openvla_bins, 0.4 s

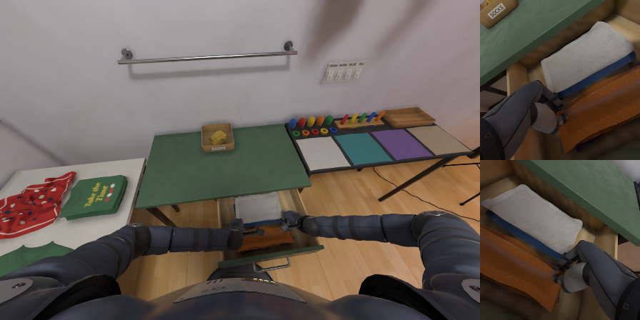R 224 334 798, -11 77 62, -15 -63 76, 2, tips 14 35 124, 22 52 126, 5 53 126, -13 52 122, -29 54 110. L 10 359 779, 18 74 65, 15 63 -76, 1, tips 17 -35 123, 21 -52 126, 4 -50 124, -13 -54 122, -30 -56 110. Base. Head 0 52. Camera 1567, 0 -62 -79

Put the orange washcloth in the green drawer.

127 124 126 128 128 128 118 127 112 130 127 141 128 128 140 128 129 138 127 129 138 127 128 124 126 128 128 128 118 127 143 130 128 115 128 129 115 128 129 119 126 130 118 127 128 128 128 128 128
